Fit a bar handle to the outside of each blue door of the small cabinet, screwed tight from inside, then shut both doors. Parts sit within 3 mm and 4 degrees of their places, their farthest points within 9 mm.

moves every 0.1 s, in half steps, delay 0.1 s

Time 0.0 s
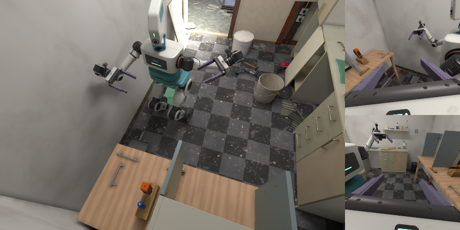C556 R409736482588531465460509409128e359775551 L535718480409533474474502596128e590755543

hold
R500496500 L500496500
R500488500e500488500 L500488500e500488500
R500478500e500476500 L500478500e499476502
R500468500e502466501 L500468500e499466502
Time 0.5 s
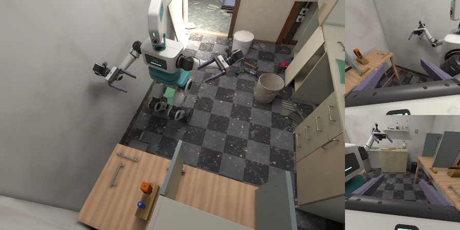C556 R409733482588531465460509409128e359772551 L535715480409533474474502596128e591753543

R500458500e500458500 L500458500e500458500
R500448500e498452496 L500450500e502452497
R500452500e498454496 L500450500e502454494
R500458500e500458500 L500456500e500460497
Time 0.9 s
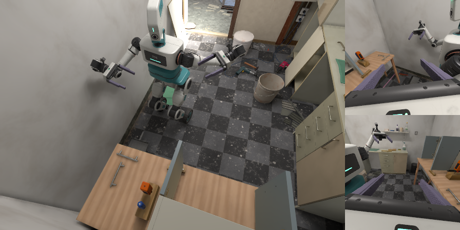C556 R409723482588531465460509409128e359762550 L535705480409533474474502596128e591743542

R500458500e500458500 L500458500e500458500
R500456500e500458500 L500458500e500458500
R500458500e500458500 L500458500e500458500
R500458500e500458500 L500458500e500458500
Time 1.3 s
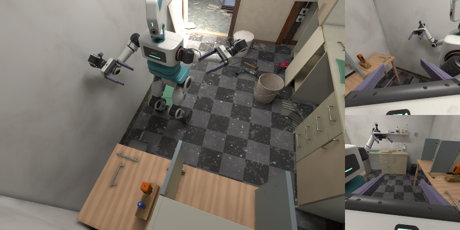C556 R409713482588531465460509409128e358752550 L535695480409533474474502596128e591733542

R500462500e500462500 L500462500e499460502
R500462500e500462500 L500462500e500462500
R500464500e500464500 L500464500e499464502
R500462500e500462500 L500462500e500462500
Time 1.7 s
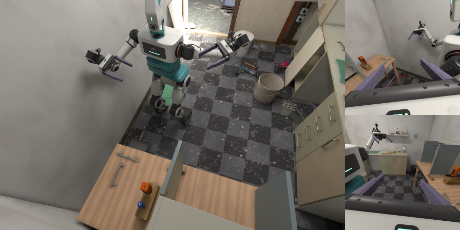C556 R409704482588531465460509409128e359744550 L535687480409533474474502596128e591725542

R500462500e500462500 L500462500e500462500
R500464500e500462500 L500464500e500464500
R500464500e500464500 L500464500e499464502
R500462500e500462500 L500462500e500462500
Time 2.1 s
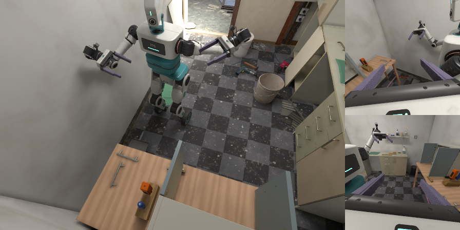C556 R409696482588531465460509409128e359735550 L535679480409533474474502596128e591716542

R500462500e500462500 L500462500e500462500
R500466500e500464503 L500466500e499466502
R500474500e502470507 L500474500e497470508
R500486500 L500486500e498480506
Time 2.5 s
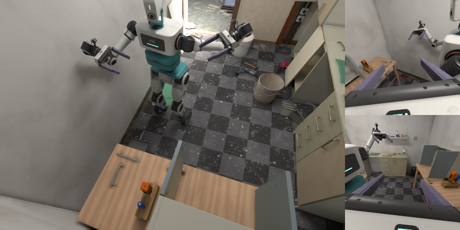C556 R409689482588531465460509409128e359728551 L535671480409533474474502596128e591708543

hold
hold
hold
hold
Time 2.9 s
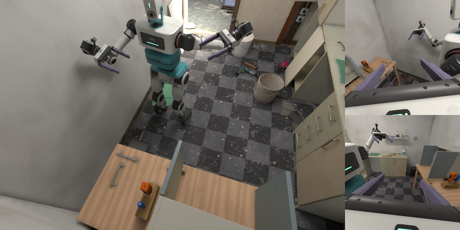C556 R409688482588531465460509409128e359727551 L535671480409533474474502596128e590708543

R510498497489496504460 L500498500500500500460
R518500493477492510460 L500498500500500500460
R528502494461486518460 L500500500500500500460
R534502496448480525500 L500500500
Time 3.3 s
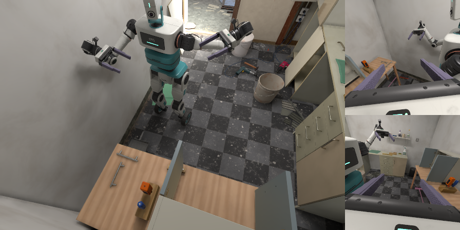C556 R412689482588532465464496407128e360727550 L535671480409533474474502596118e591708543

R538502496437476530500 L500500500500500500460
R537502498432474533460 L500498500500500500478
R533502500429472534460
R527500501430472532460 L500500500
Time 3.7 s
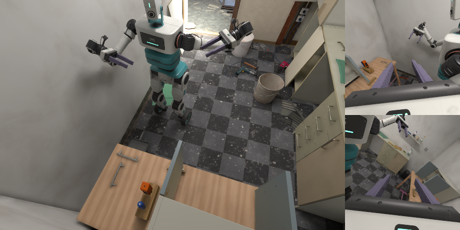C556 R421689481587535465493439421088e364728546 L535670480409533475474502596066e591707543

R519502502441478528460
R511504499453482522500
R506504499465486516500
R501502498477492510460
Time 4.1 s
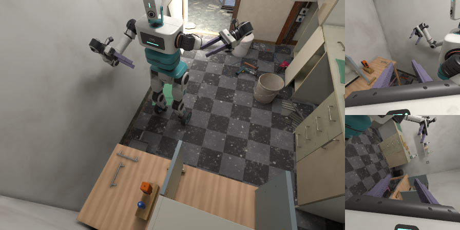C556 R424690481586537464515415450063e365729546 L535671480409533475474502596066e591708543

R500500497488496506471
R500500497495498504500
R500502500497498500500
hold
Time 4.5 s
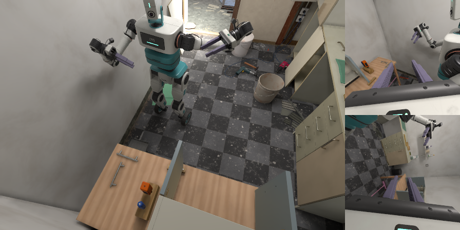C556 R424690481585537464519412456034e366729545 L535671480409533475474502596066e591708543

R500500500500500500500
hold
hold
hold
B501500502
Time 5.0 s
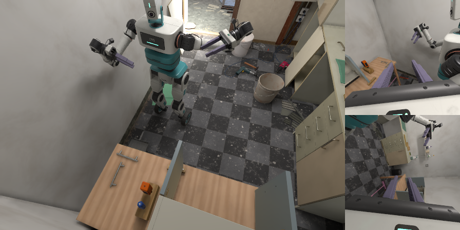C556 R424690481585537464519412456034e366729545 L535671480409533474474502596066e591708543

B503500507
B506500515
B509500524
B512500532
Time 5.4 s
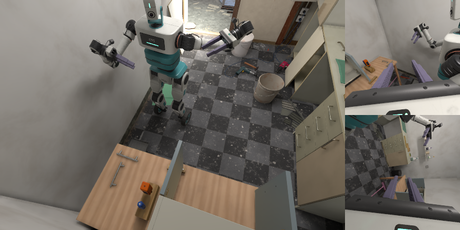C556 R427690477587537467521412457034e366729539 L538671481410533471469502595066e591708546

R501500498 L502500501 B516501539
B519501546
L501500498 B521501552
B523501558
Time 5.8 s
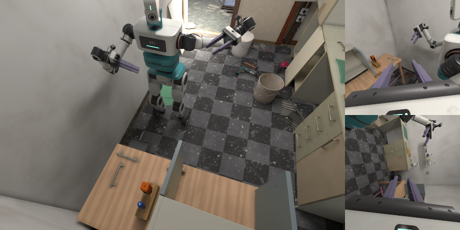C556 R437690464591537480527412460034e368729518 L547671484415533458456502590066e590708556

B525501564
B527502568
B528502572
R503500500 B530502576
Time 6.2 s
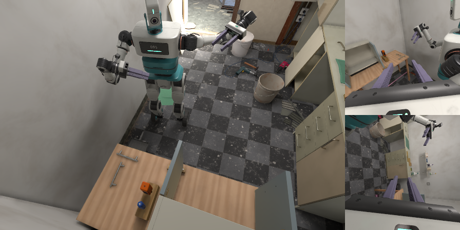C556 R456690449593537499534412466034e378729487 L559670491426533442439502579066e586708571

Re508502499 L502500501 B531502579
B532503580
B532503581
B532502581
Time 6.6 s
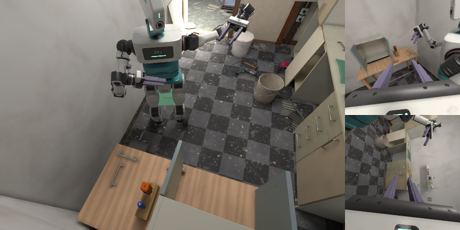C556 R482690437590537522542412476034e398729454 L572670503442533425421502561066e578707587

B531502580
B531502578
B530502576
B529502573
